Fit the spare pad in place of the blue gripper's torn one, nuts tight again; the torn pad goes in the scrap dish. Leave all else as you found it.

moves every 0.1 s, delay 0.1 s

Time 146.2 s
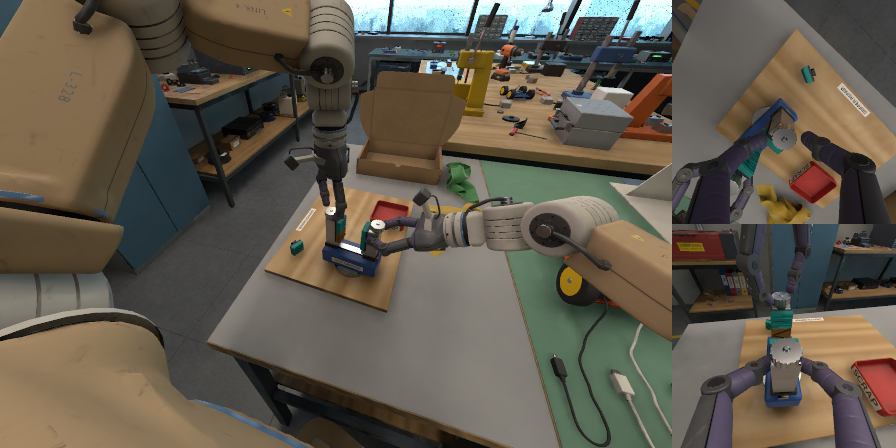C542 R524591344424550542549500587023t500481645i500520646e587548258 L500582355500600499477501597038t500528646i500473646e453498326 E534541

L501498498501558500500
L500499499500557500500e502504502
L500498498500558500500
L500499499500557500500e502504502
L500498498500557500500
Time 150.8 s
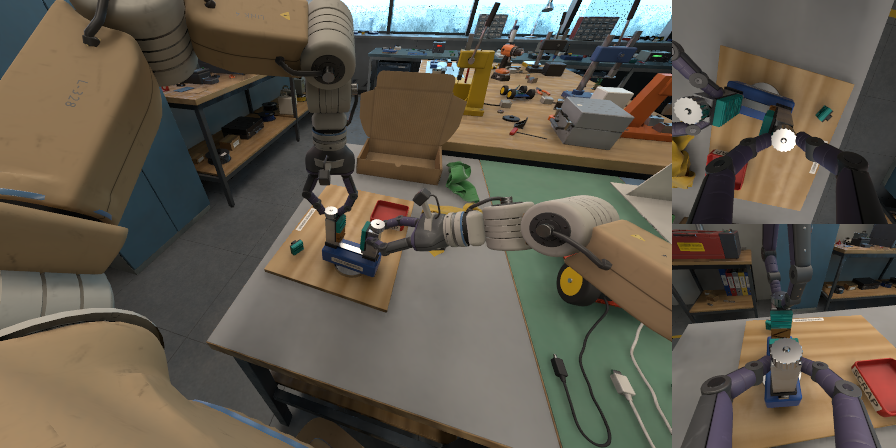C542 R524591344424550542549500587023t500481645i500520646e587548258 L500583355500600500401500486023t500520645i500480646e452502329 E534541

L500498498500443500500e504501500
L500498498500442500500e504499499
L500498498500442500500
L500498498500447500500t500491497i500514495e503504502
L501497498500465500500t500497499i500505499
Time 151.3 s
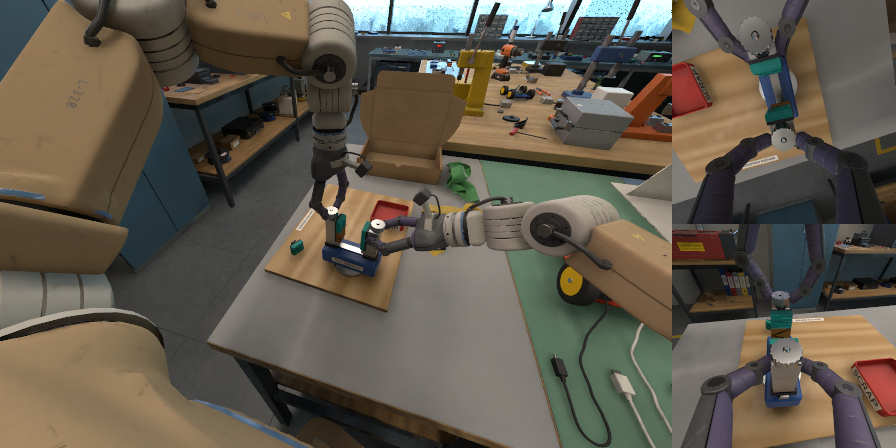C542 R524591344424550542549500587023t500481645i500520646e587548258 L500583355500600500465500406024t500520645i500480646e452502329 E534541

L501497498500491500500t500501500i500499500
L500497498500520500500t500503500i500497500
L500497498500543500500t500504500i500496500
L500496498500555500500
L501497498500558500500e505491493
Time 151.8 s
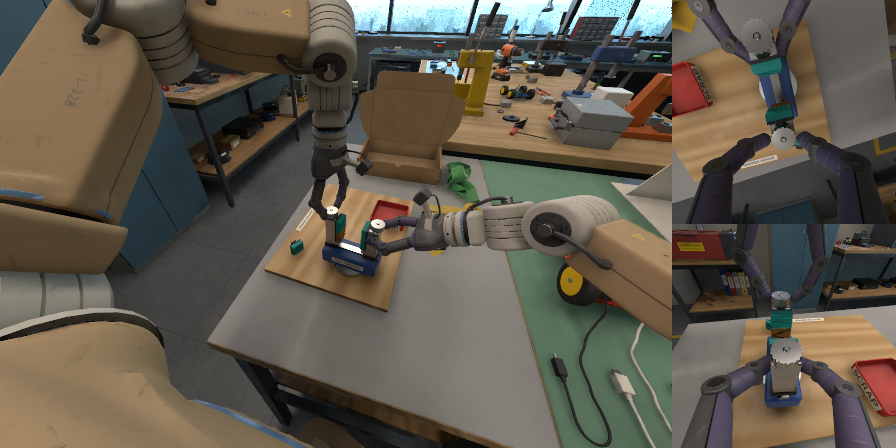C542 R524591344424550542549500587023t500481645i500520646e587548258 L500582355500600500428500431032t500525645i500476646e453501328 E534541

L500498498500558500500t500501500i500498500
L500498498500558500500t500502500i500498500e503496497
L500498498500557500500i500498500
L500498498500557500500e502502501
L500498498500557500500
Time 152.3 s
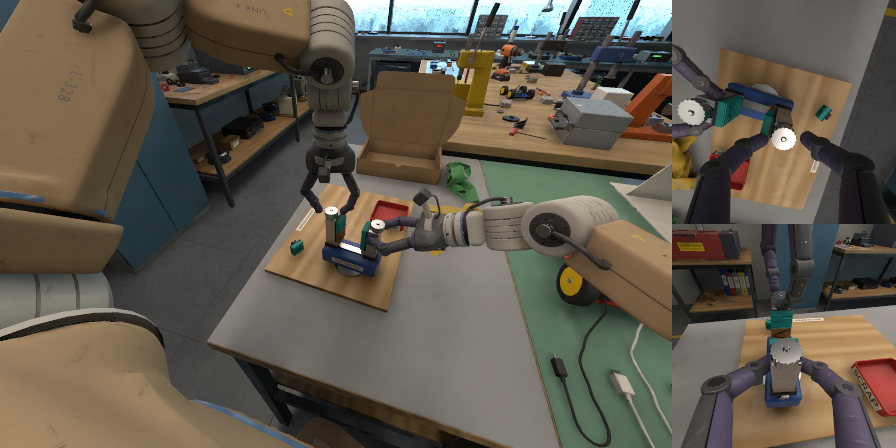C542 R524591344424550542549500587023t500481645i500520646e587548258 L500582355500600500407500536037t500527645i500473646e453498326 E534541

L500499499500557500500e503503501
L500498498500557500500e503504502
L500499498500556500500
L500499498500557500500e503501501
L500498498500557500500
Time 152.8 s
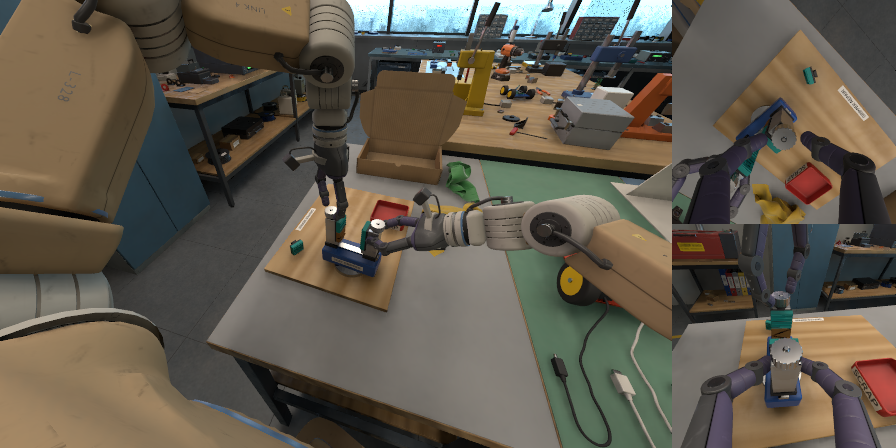C542 R524591344424550542549500587023t500481645i500520646e587548258 L500582355500600500473500596037t500527645i500473646e453498327 E534541

L501498498500558500500e503502501
L501498498500557500500
L500499498500557500500e503503501
L500498498500558500500e502503502
L500499498500557500500
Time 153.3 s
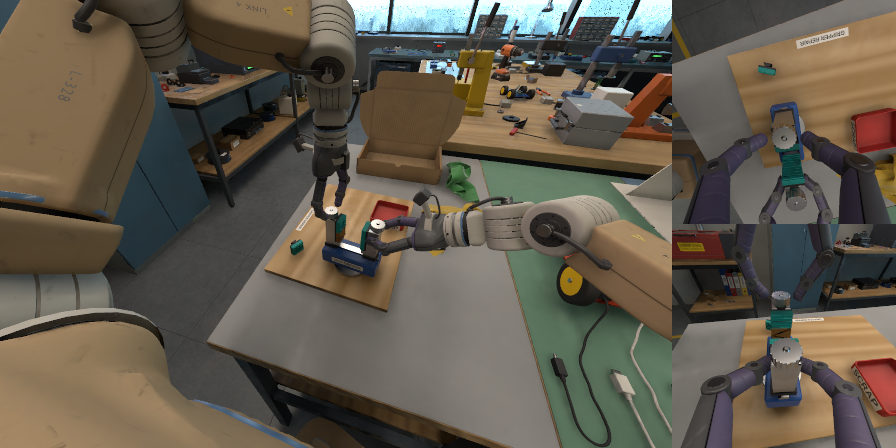C542 R524591344424550542549500587023t500481645i500520646e587548258 L500582355500600500569501573037t500527645i500473646e453498327 E534541

L500498499500557500500e503501500
L500498498500558500500
Ri500450465 L500498498500557499500e502503502
L500498498500557499500
L500499499500557500500e502503502
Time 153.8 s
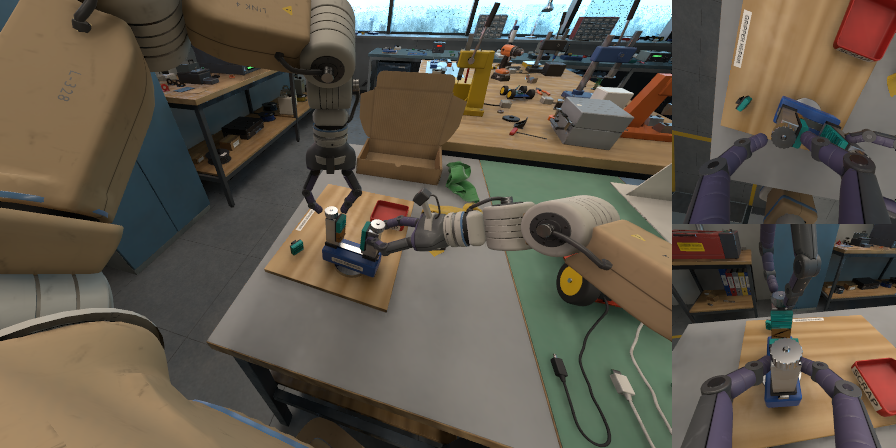C542 R524591344424550542549500587023t500481645i500520646e587548258 L500582355500600499598500480037t500527645i500473646e453498326 E534541

L500499498501557500500
L500500498500558500500e503504502
L500500498500556500500
L500500499500554500500t500496500i500504500
L501499498500535500500
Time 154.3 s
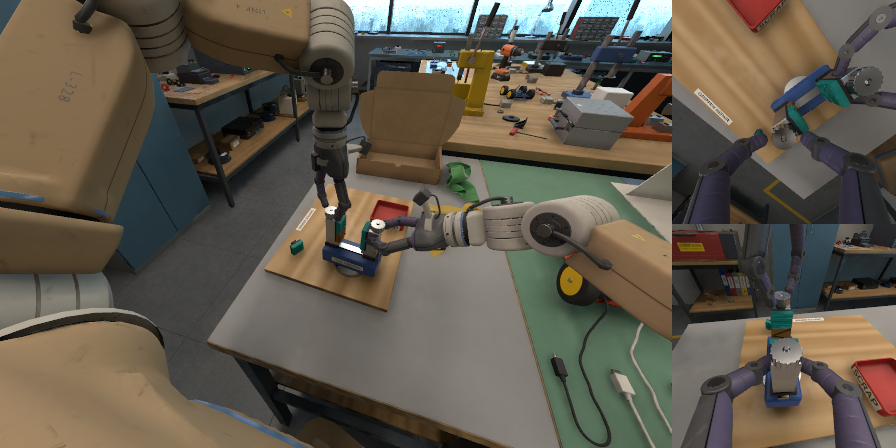C542 R524591344424550542549500587023t500481645i500520646e587548258 L500582355500600500535500406036t500526645i500474646e454497326 E534541

L500500498i500504500
Lt500496500i500504500
L500500499i500504500
L500500498t500496500i500504500
Lt500499500i500504499
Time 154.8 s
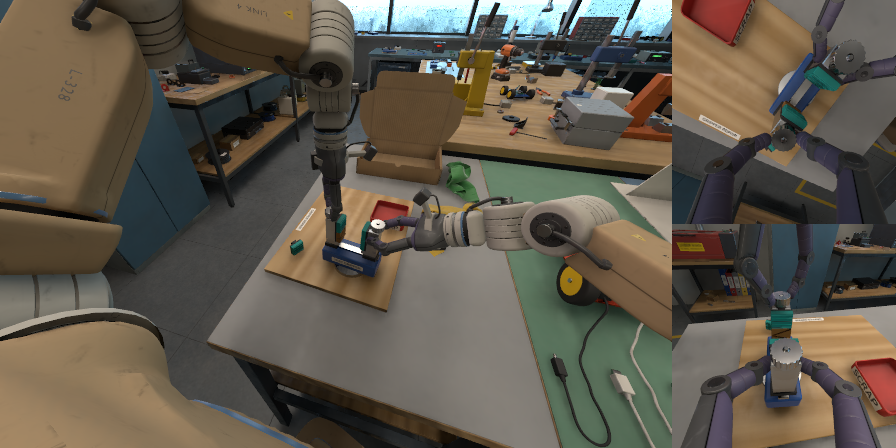C542 R524591344424550542549500587023t500481645i500520646e587548258 L500583355500600500524500403026t500521646i500478647e454497326 E534541

Lt500493498i500511496
Lt500488496i500519493
L500499498500496500500t500487495i500520492
L500499498500477500500t500486495i500521492
L500499498500457500500
L500498498501446500500
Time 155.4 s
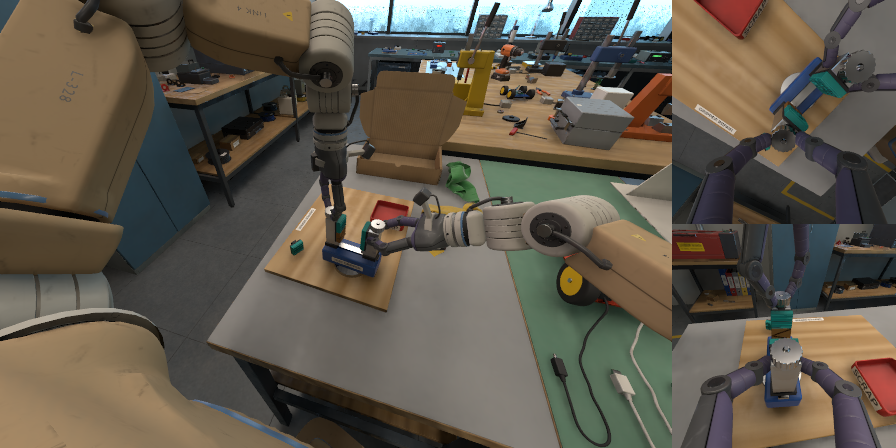C542 R524591344424550542549500587023t500481645i500520646e587548258 L500583355500600499552500415023t500520645i500480646e453499327 E534541

L500498498501443500500
L500499498500442500500
L500499498500443500500e504507504
L500499498500443500500e504502501
L500498498500443500500
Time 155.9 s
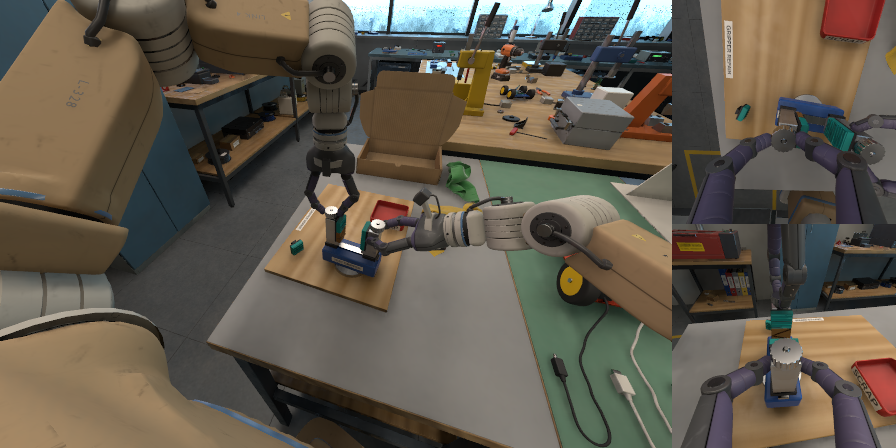C542 R524591344424550542549500587023t500481645i500520646e587548258 L500583355500600500600500500023t500520645i500480646e452502329 E534541

L500498498500443500500e504501500
L500499498500442500500
L500498498500443501500e505500499
L500499498500442500500e505498499
L500499498500443500500
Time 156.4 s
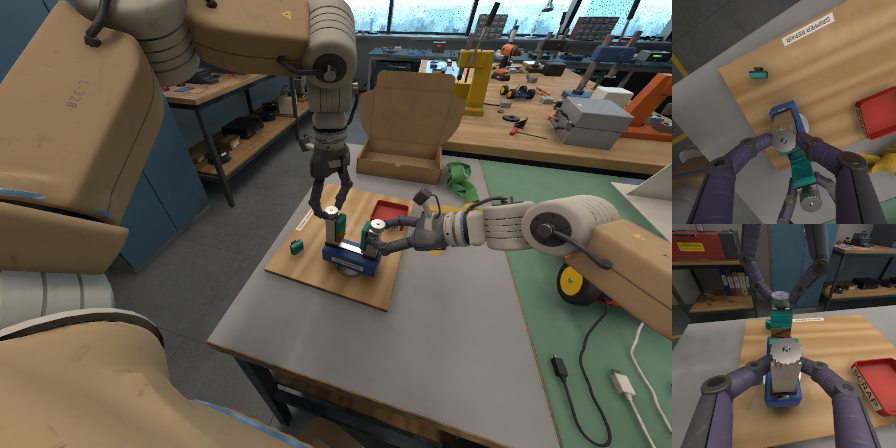C542 R524591344424550542549500587023t500481645i500520646e587548258 L500583355500600500552500586023t500520645i500480646e453502329 E534541

L500498498500443500500e504501500
L500499498500442500500
L500498498500443500500e504499499
L500499498500442500500
L500498498500443500500e505500500
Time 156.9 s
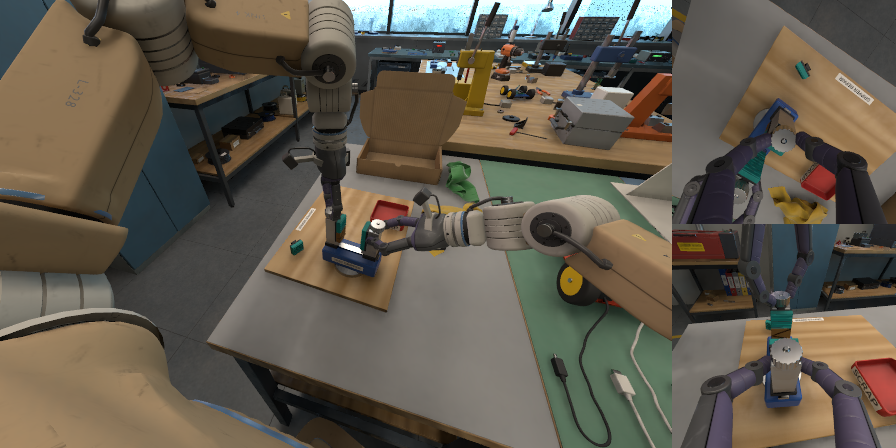C542 R524591344424550542549500587023t500481645i500520646e587548258 L500583355500600500454500589023t500520645i500480646e452502329 E534541

L500498498500443500500e504501500
L500499498500443500500e504499499
L500499498500442500500
L500498498500442500500e504501501
L500499498500443500500e504501500
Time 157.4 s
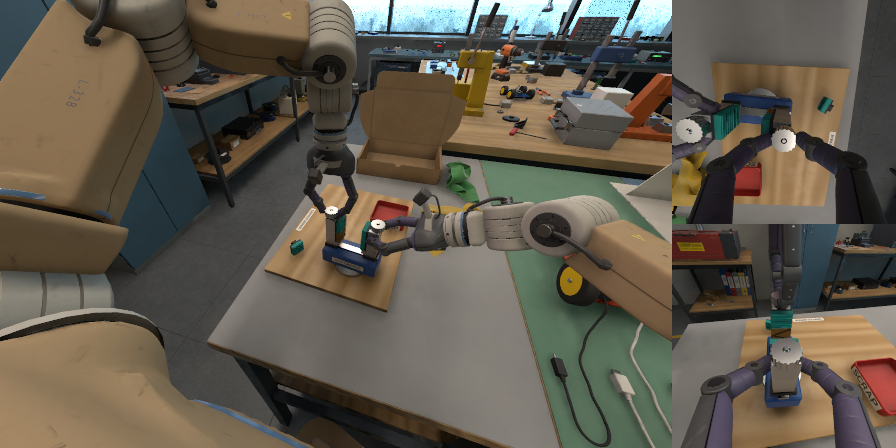C542 R524592344424550542549500587023t500481645i500520646e587548258 L500583355500600500400500507023t500520645i500480646e453502329 E534541

L500498498500443500500e504500499
L500498498500443500500
L500498498500443500500e503501501
L500498498500442500500e503500500
L500498498501447500500t500490496i500515495
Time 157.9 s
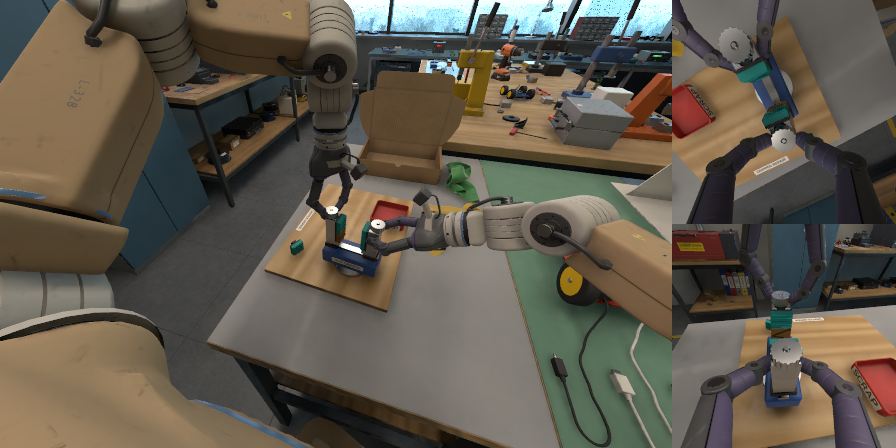C542 R524592344424550542549500587023t500481645i500520646e587548258 L500583355500600500443500418023t500520645i500480646e453502329 E534541

L500497498500466500500t500497499i500505499
L500497498500490500500t500501500i500499500
L500497498500520500500t500503500i500497500
L500497498500544500500t500505500i500495500e505493495
L500497498500555500500t500506500i500495500
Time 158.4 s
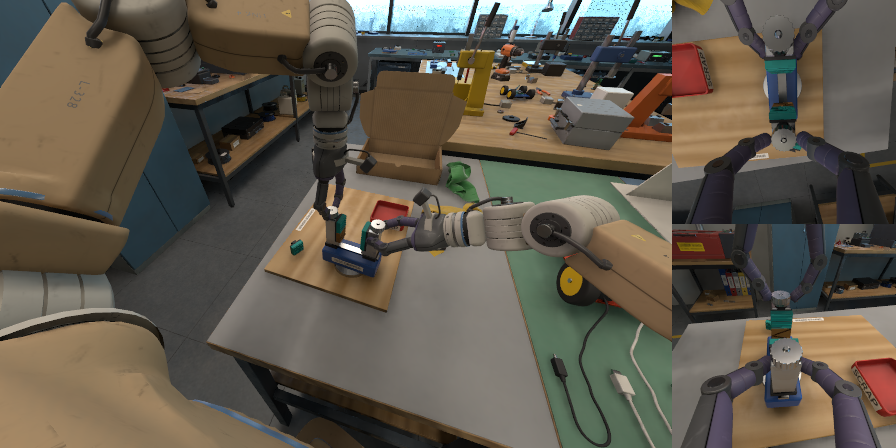C542 R524591344424550542549500587023t500481645i500520646e587548258 L500582355500600499442499418030t500524646i500477647e453501329 E534541

L500496498500557500500t500504500
L500497498500557500500
L500498499500558500500
L500499498500557500500
L500498498500557500500e503501500
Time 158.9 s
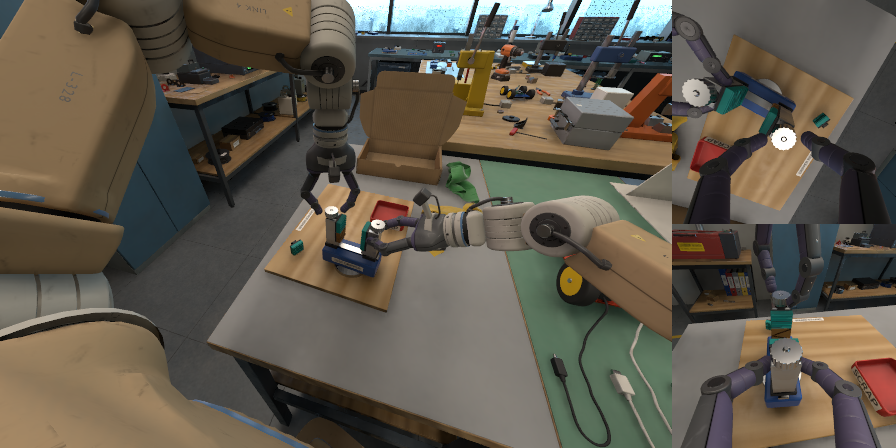C542 R524591344424550542549500587023t500481645i500520646e587548258 L500582355500600500400500507038t500528646i500473647e454498326 E534541

L500498498500556500500
L500499499500557500500e502503502
L500498498500558500500e502504503
L500499498500557500500
L500499498500558500500e503502500
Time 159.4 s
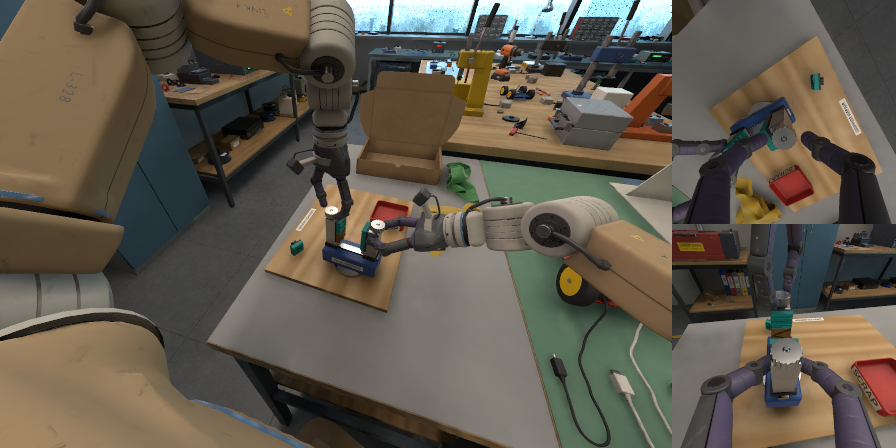C542 R524592344424550542549500587023t500481645i500520646e587548258 L500582355500600500463500593038t500528646i500473647e453498327 E534541

L500498498500558500500
L500498498500558500500e503502501
L500498498500558500500
L500499498500557500500e503502501
L500498498500557500500e502503501
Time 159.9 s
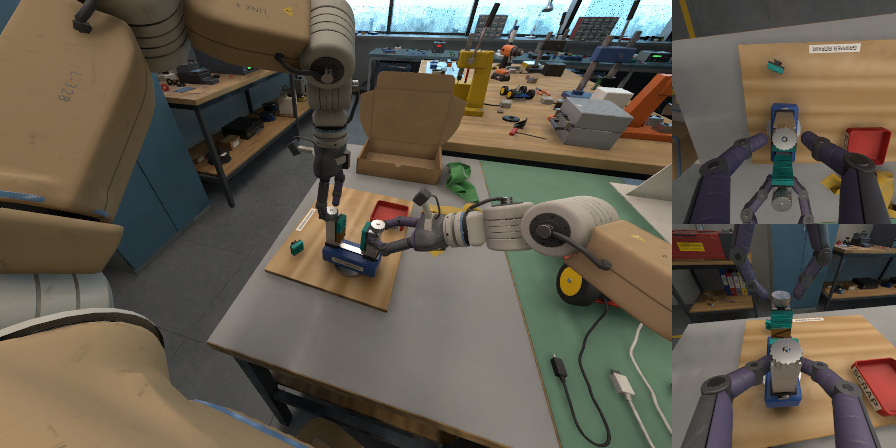C542 R524592344424550542549500587023t500481645i500520646e587548258 L500581355500600500560501580038t500528646i500473647e454498326 E534541

L500499498500558500500
L500498499500557500500e503501500
L500498498500558500500
L500499498500557499500e502504503
L500499498500558499500
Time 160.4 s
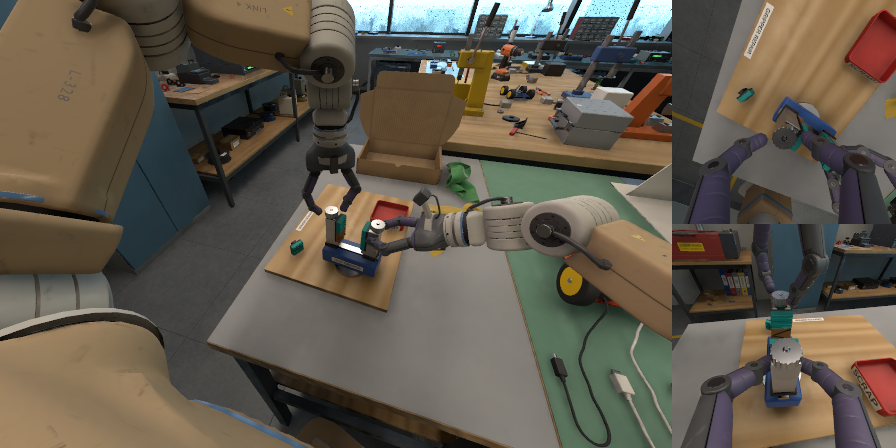C542 R524591344424550542549500587023t500481645i500520646e587548258 L500581355500600500600500500038t500528646i500473647e453498326 E534541

L500499499500557500500e503503502
L500498498501558500500
L500499498500556500500e503503501
L500500498500557500500
L500501498500553500500t500496500i500505500
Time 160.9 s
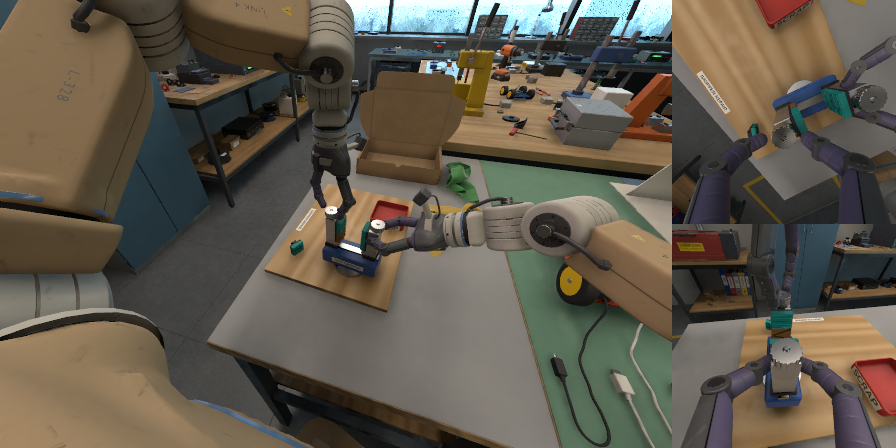C542 R524591344424550542549500587023t500481645i500520646e587548258 L500582355500600500553500415038t500528646i500473647e453498326 E534541

L500499498500536500500
L500499498t500496500i500505500
L500500499500502500500t500496500i500505500
Lt500496500i500505500
L500500498t500496500i500500499
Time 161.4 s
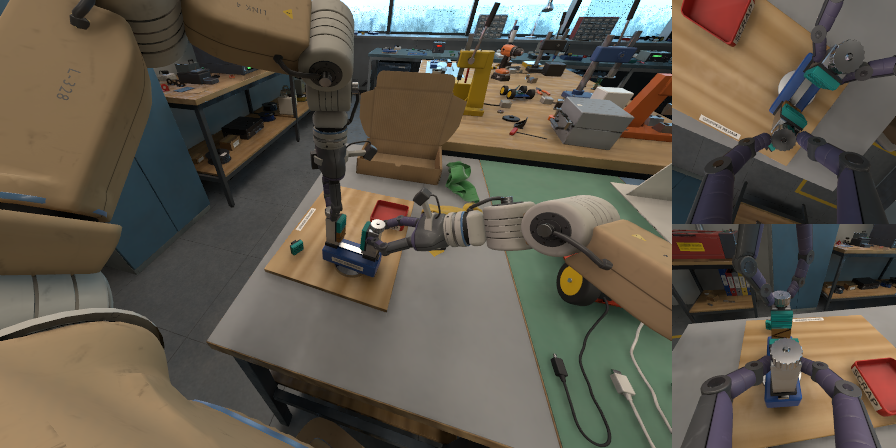C542 R524591344424550542549500587023t500481645i500520646e587548258 L500582355500600500523500403026t500521646i500479646e454497326 E534541

Lt500498499i500505498
L500499498t500493497i500513495
Lt500488495i500521492
L500498498500496500500t500487495i500521492
L500498498500477500500
L500499498500457500500t500488496
L500499498501445500500
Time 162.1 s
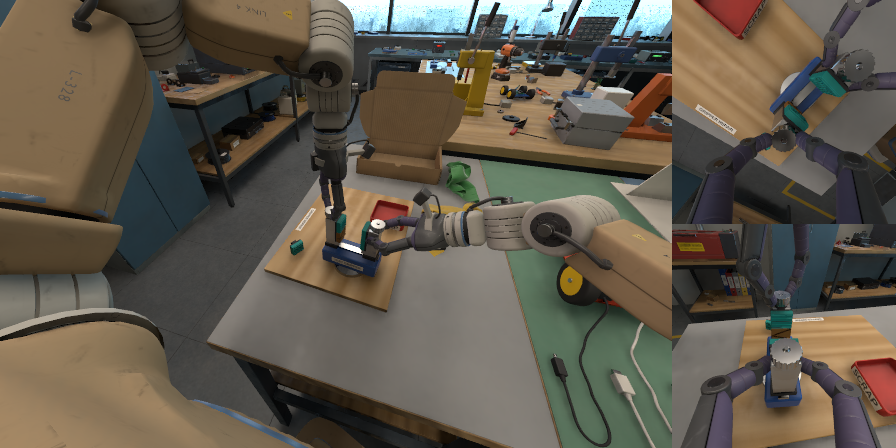C542 R524591344424550542549500587023t500481645i500520646e587548258 L500583355500600499552500414024t500520645i500480646e453498327 E534541

L500498498501443500500i500520493
L500498498500443500500
L500498498500443500500
L500499498500442500500e504503502
L500499498500443500500
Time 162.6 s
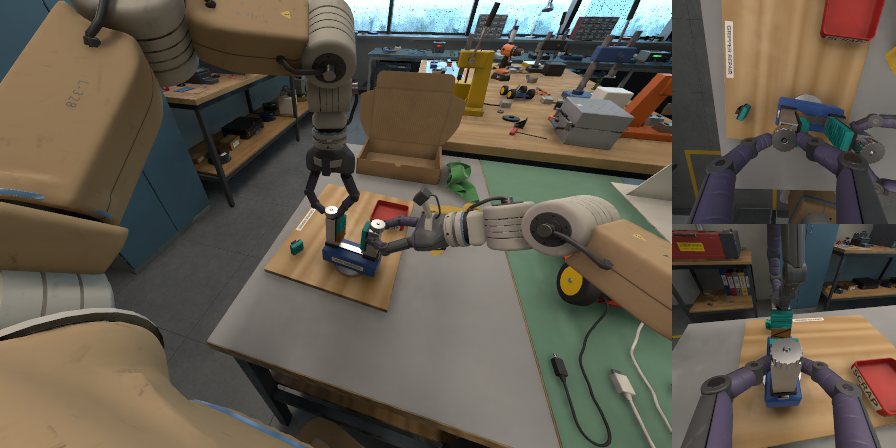C542 R524591344424550542549500587023t500481645i500520646e587548258 L500583355500600500599500510024t500521645i500481646e452502329 E534541

L500498498500443500500e505499499
L500499499500443500500
L500498498500443501500e505500499
L500499498500443500500e505500500
L500499498500443500500e504500500
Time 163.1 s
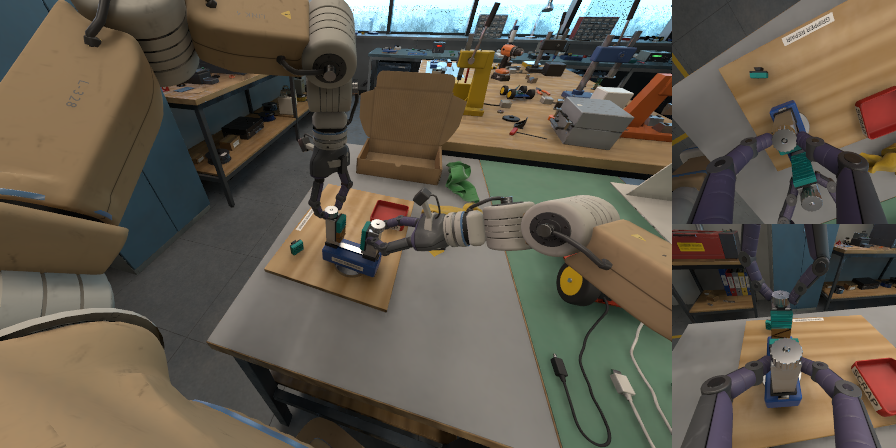C542 R524591344424550542549500587023t500481645i500520646e587548258 L500583355500600500544500590024t500521645i500481646e452502329 E534541

L500498498500442500500
L500498498500442500500e504501500
L500499499500443500500
L499499498500443501500e505500499
L499499498500443501500e505498498
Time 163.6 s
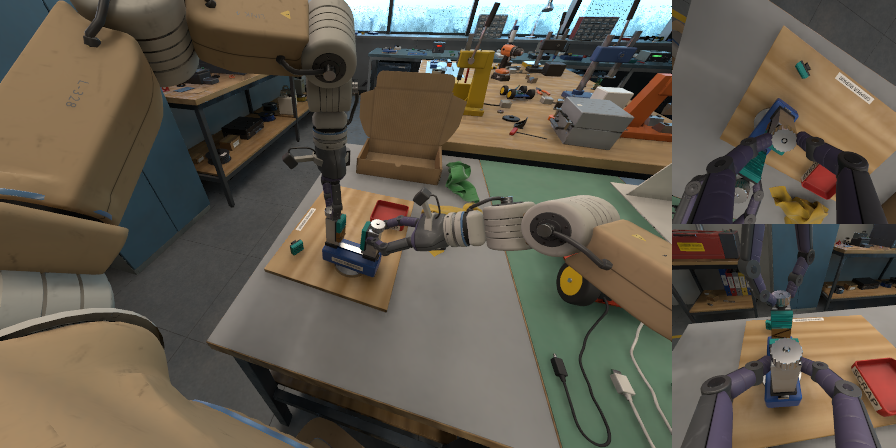C542 R524591344424550542549500587023t500481645i500520646e587548258 L500582355500600500454500589024t500521645i500481646e452502329 E534541

L500498498500443500500
L500498498500442500500e503501501
L499499498500443500500e504500500
L500499498500443500500e504499499
L500499498500442500500
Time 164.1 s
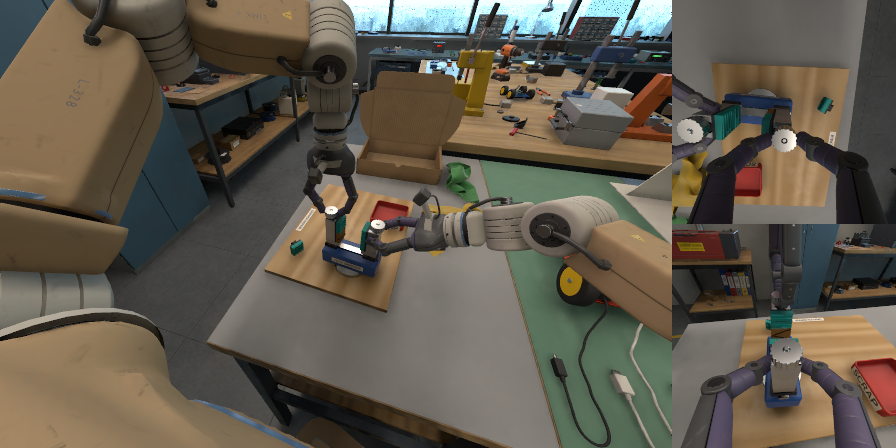C542 R524591344424550542549500587023t500481645i500520646e587548258 L500583355500600500400500506024t500521645i500481646e453501329 E534541

L500498498500444500500e504501500
L500498498500443500500
L500498497501442500500e504499499
L500498498500442500500
L500497498500447500500t500490497i500514495e503503502
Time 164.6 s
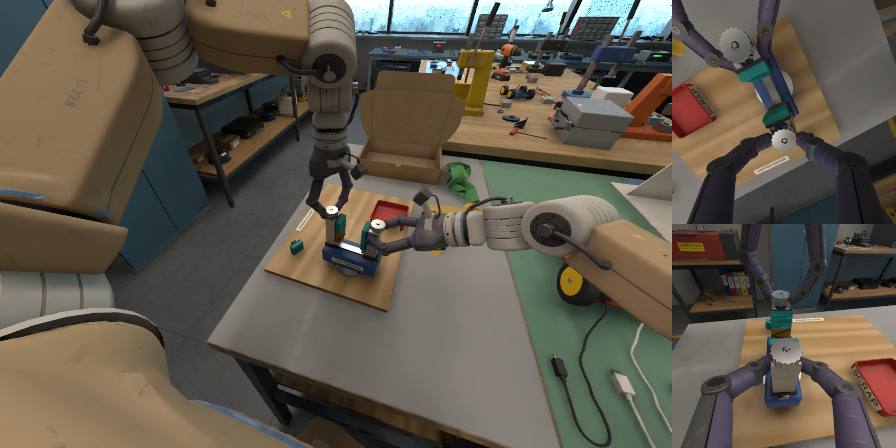C542 R524591344424550542549500587023t500481645i500520646e587548258 L500582355500600500442500418024t500521645i500481646e453502329 E534541

L500498498500465500500t500497499i500505499
L500497497500490500500t500501500i500499500
L500497498500520500500t500503500i500497500
L500497498500542500500t500505500i500496500
L500497498500552500500t500506500i500494500e505492494
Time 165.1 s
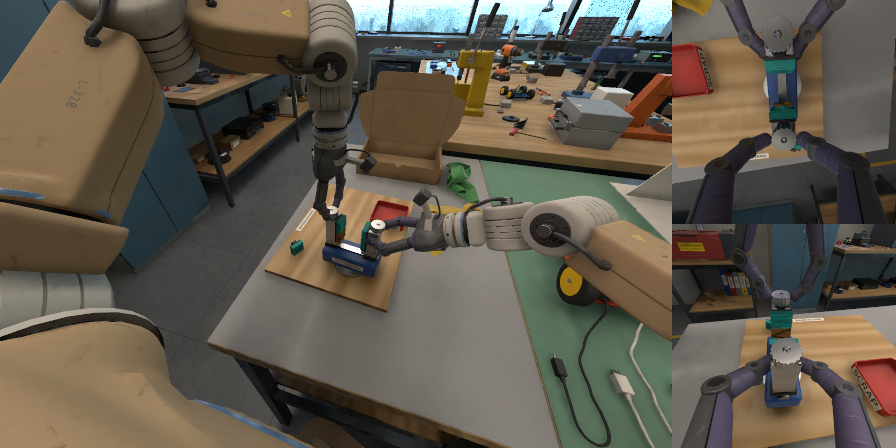C542 R524592344424550542549500587023t500481645i500520646e587548258 L500582355500600500444500417030t500524646i500477647e453501329 E534541

L500496498500555500500t500503500i500496500
L500497498500554500500
L500498498500554500500i500499500
L500499498500553500500e504500499
L500498498500554500500e503504502
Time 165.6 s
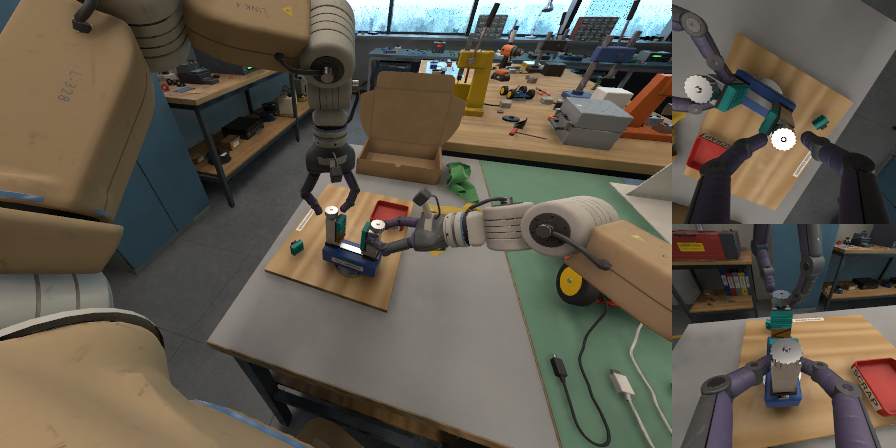C542 R524592344424550542549500587023t500481645i500520646e587548258 L500581355500600500400500501038t500527646i500473647e453498326 E534541

L500499499500554500500
L500498499500555500500e503501500
L500498498500554500500
L501498498500555500500e503502501
L501499498500554500500
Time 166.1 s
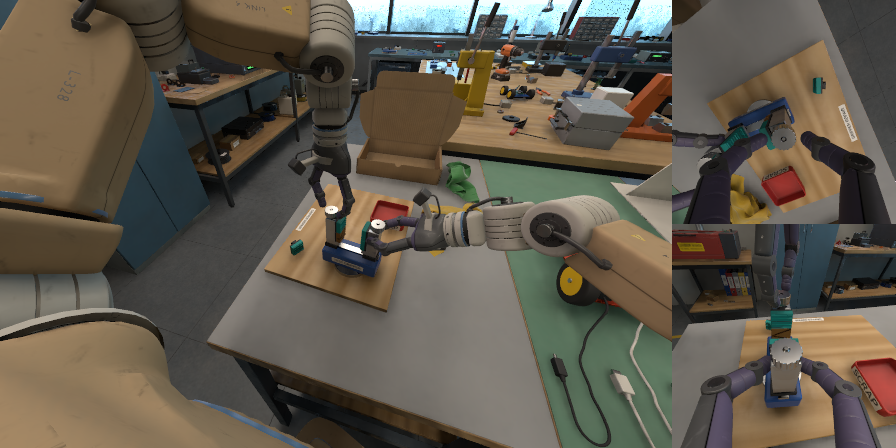C542 R524592344424550542549500587023t500481645i500520646e587548258 L500581355500600500453500588038t500527646i500473647e454498326 E534541

L500499498500555500500e502502501
L500498498500554500500e502503501
L500498498500554500500
L500499498500555500500e503502501
L500498498500555500500
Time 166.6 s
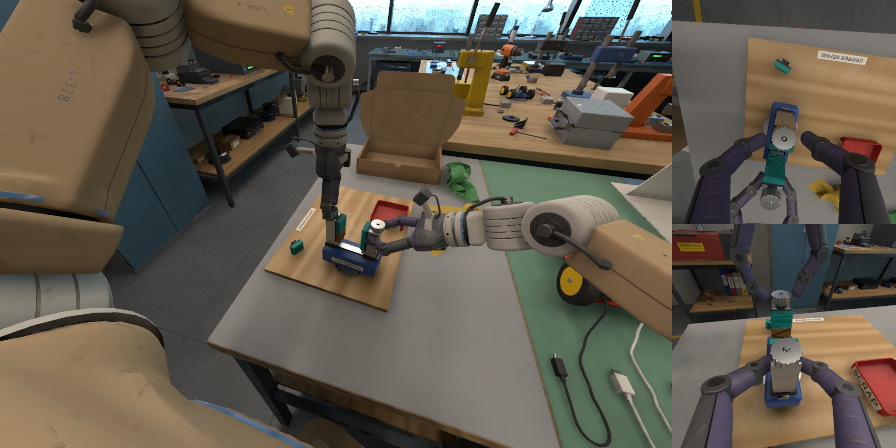C542 R524591344424550542549500587023t500481645i500520646e587548258 L500581355500600500538501593038t500527646i500473647e454498326 E534541

L500499498500554500500e502502501
L500498498500554499500
L500499498500554499500e502504502
L500498498501555500500
L500499498501554500500e504503502
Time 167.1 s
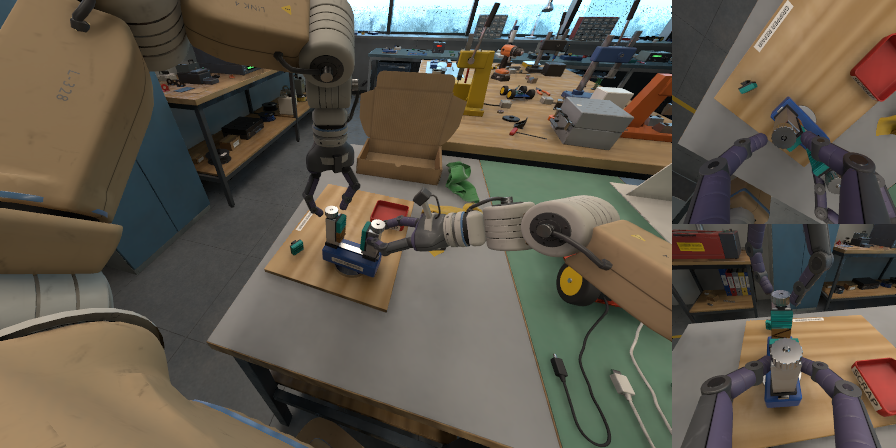C542 R524591344424550542549500587023t500481645i500520646e587548258 L500581355500600500598500520038t500527646i500473647e453498326 E534541

L500498498500554500500
L500499499500554500500e504503502
L500499499500554500500
Rt500534482i500450464 L500500498500553500500e503504503
L500500498500551500500t500496500i500505500
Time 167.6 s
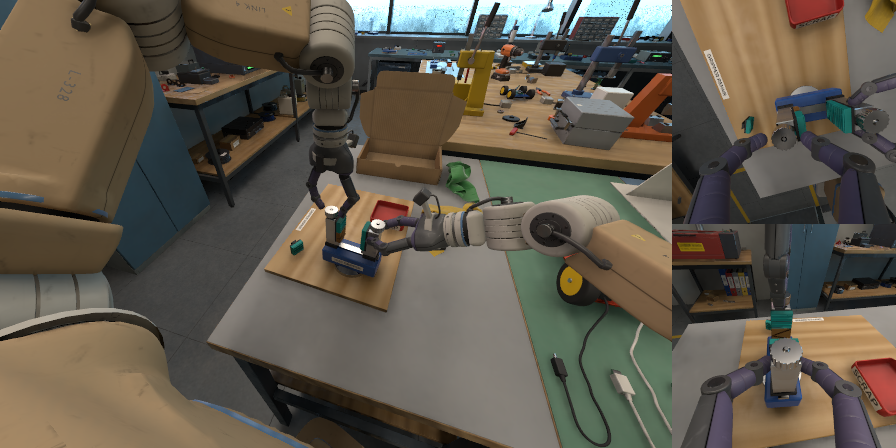C542 R524591344424550542549500587023t500481645i500520646e587548258 L500581355500600500573500431038t500527646i500473647e453498326 E534541

L500500498500534500500
L500500498t500496500i500505500
L500500498t500496500i500505500
Lt500496500i500505500
Lt500496501i500500499
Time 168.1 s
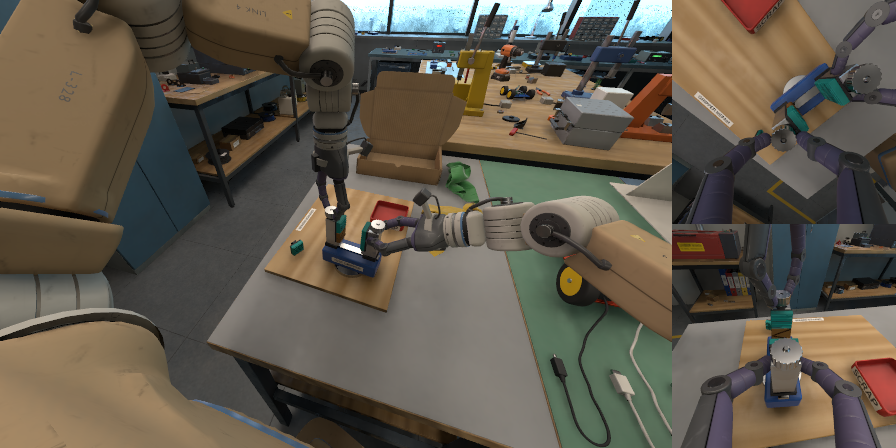C542 R524592344424550542549500587023t500481645i500520646e587548258 L500582355500600500549500413027t500521647i500478647e453498326 E534541

L500499498t500498499i500506498
Lt500493497i500514495
Lt500488495i500522492
L500499498500497500500
L500499498500479500500i500518493
L501499498500459500500t500489496i500517494
L501498498500447500500t500490497i500516495
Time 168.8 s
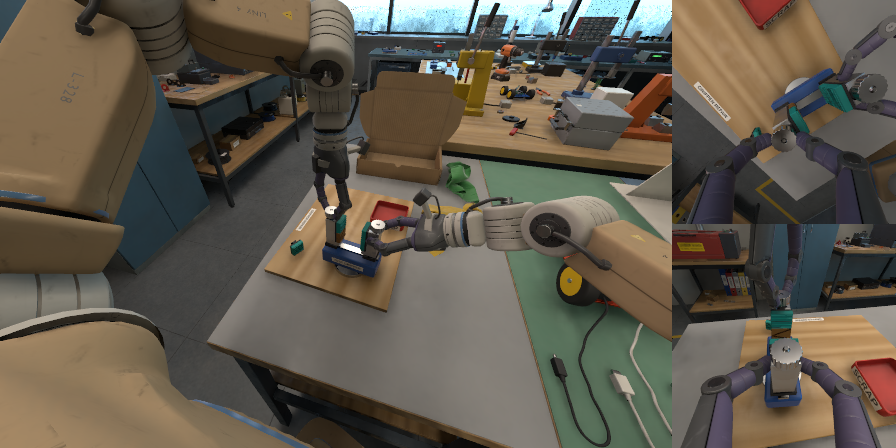C542 R524592344424550542549500587023t500481645i500520646e587548258 L500583355500600500579500438024t500520645i500480646e453499328 E534541

L500499498500446500500
L500499498500446500500i500515495
L500499498501445500500t500491497e504503501
L500499498501444500500
L500498498500445500500e504499499
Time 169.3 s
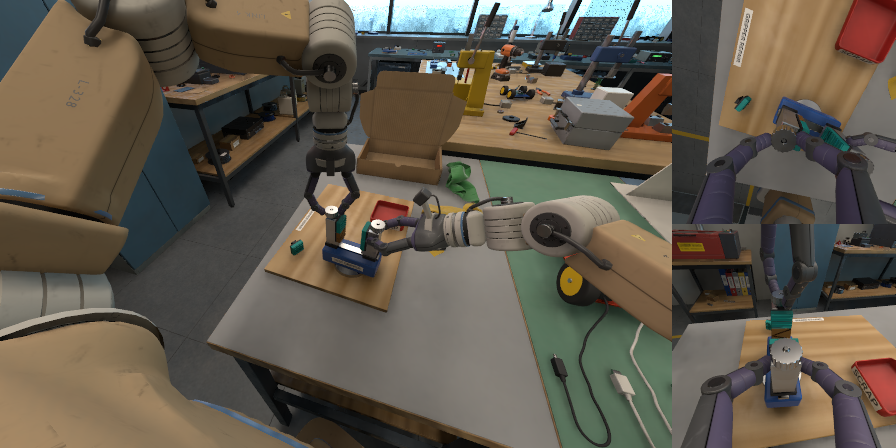C542 R524591344424550542549500587023t500481645i500520646e587548258 L500582355500600500598500521024t500521646i500480646e452502329 E534541

L500499498500444500500
L500499498500445500500i500514495e505499499
L500499498500446500500
L500498498500446500500e504500499
L500499498500446500500
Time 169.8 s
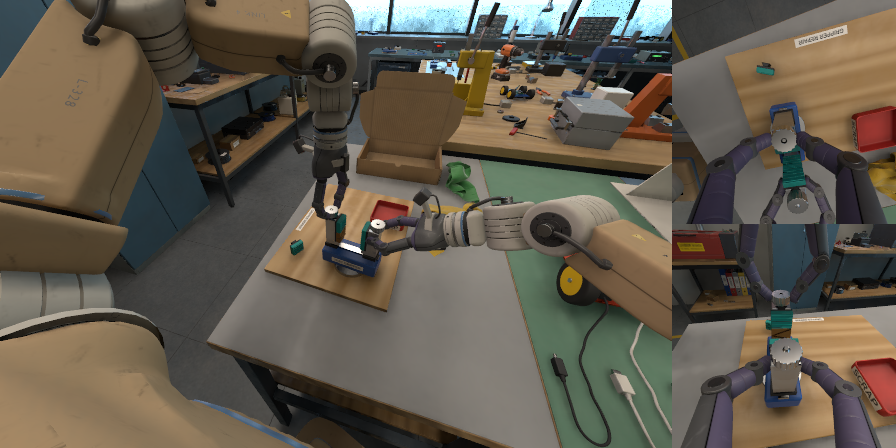C542 R524591344424550542549500587023t500481645i500520646e587548258 L500582355500600500537500593024t500521646i500480646e452501329 E534541

L500499498500446500500e504500500
L500499498500446500500
L500498498500445500500e504500500
L500499498500446500500
L500499498500446500500e504500499
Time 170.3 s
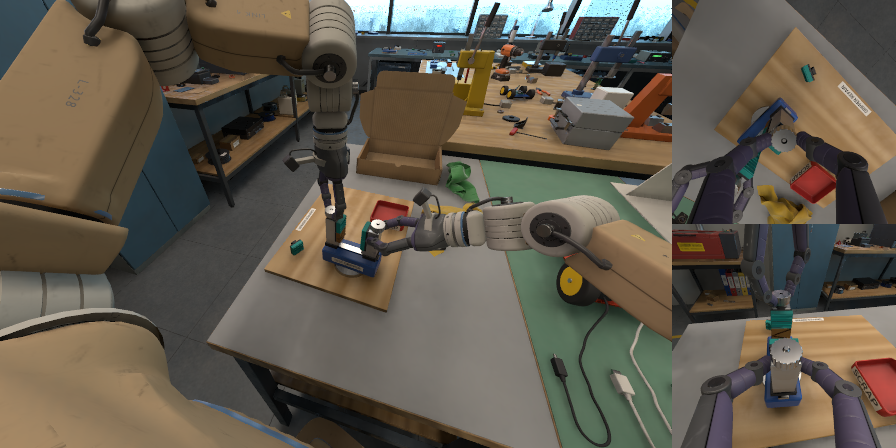C542 R524591344424550542549500587023t500481645i500520646e587548258 L500582355500600500443500582024t500521646i500480646e453502329 E534541

L500499498500446500500
L500498498500445500500e504499499
L500499498500446500500
L500498498500445500500e504499499
L500498498500444500500
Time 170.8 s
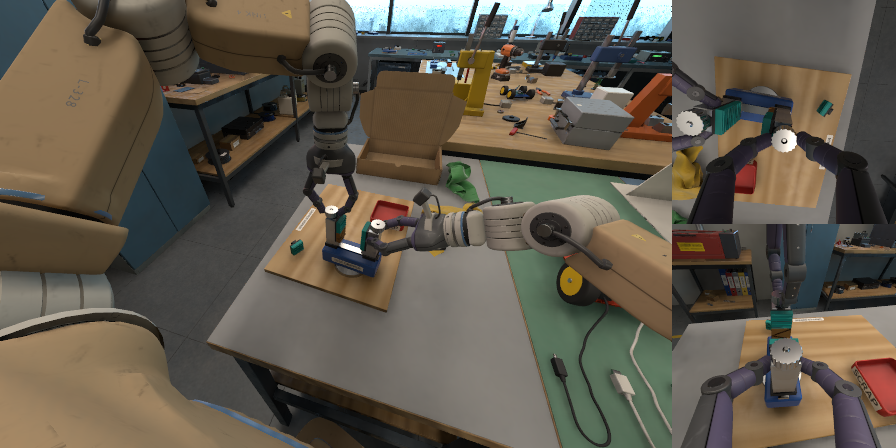C542 R524591344424550542549500587023t500481645i500520646e587548258 L500582355500600500400500499024t500521646i500480646e453501329 E534541

L500498498500446500500e504499499
L500498498500445500500
L500497498500448500500e503501500
L500497498500466500500
L500495498e504496497
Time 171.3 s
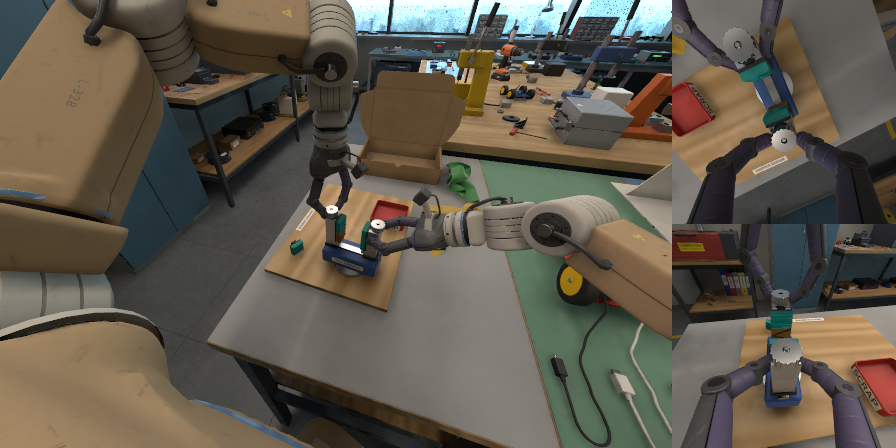C542 R524591344424550542549500587023t500481645i500520646e587548258 L500582355500600499437499422024t500521646i500480646e453501329 E534541

L500495498
L500495498
L500496498
hold
hold
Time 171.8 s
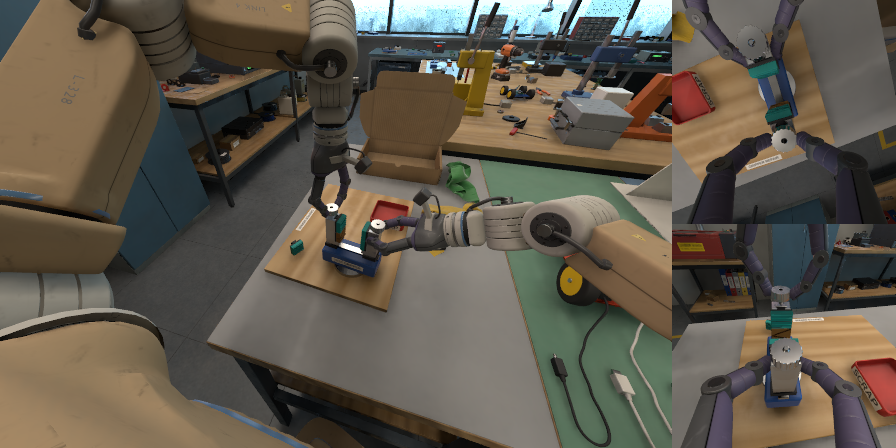C542 R524591344424550542549500587023t500481645i500520646e587548258 L500581355500600499437500422024t500521646i500480646e453500328 E534541

hold
Rt500518492i500470486 L500488498
Rt500499500i500499500 L500480498
Rt500498500i500502500 L497479496501502500500
R501497497t500497500i500504500 L493486494500507500500
R506494494t500491500i500510500 L484492489500515500500
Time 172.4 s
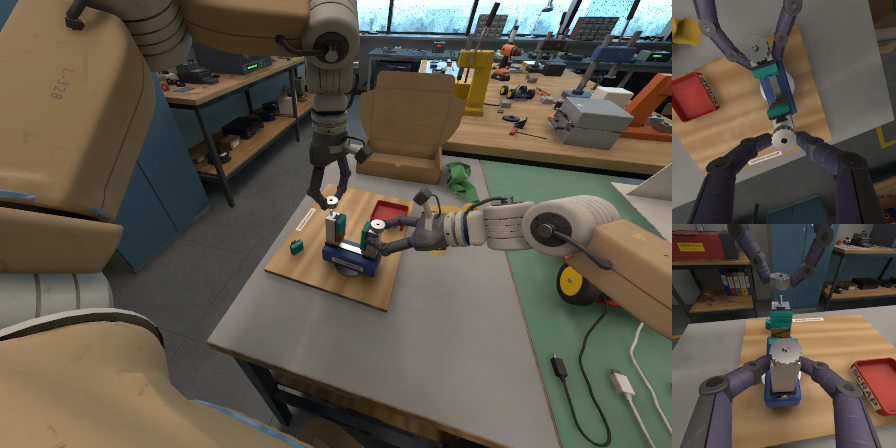C542 R524591344424550542549500587028t500478646i500522647e587548258 L499574355500600500435500424024t500521646i500480646e451497326 E534541

R514490490t500490500i500510500 L476498485500523500500
R521485486t500493500i500507500 L473504483500529500500e472497498
R525482484i500502500 L474512483500534501500
R523484485e522491487 L480526487500538501500
R517488488 L487539491500540500500t500490496i500513496
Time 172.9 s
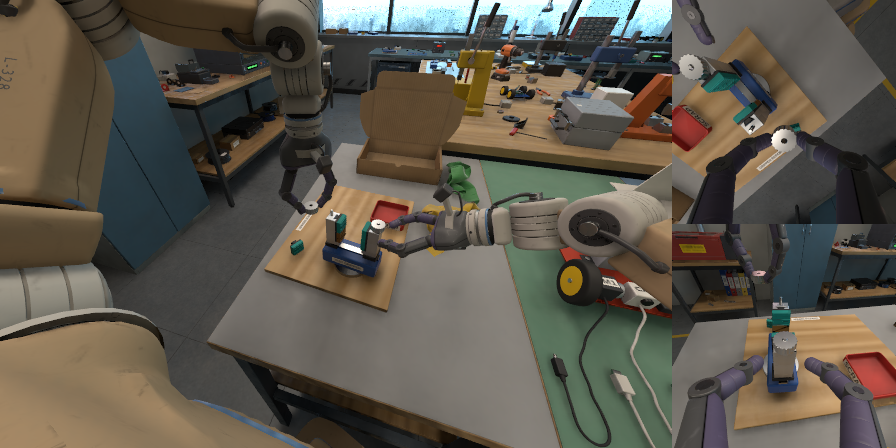C542 R534585339425550543549500587046t500468645i500532647e599546253 L486579348500600500405500470024t500521646i500480646e437497326 E534541

R508493493 L490547493499542500500e494527517
R503497496 L491550494500544500500e496533519
L492546494500541500500e497534518
L493541494500536500500e498533516
L495532495500525500500e501525511
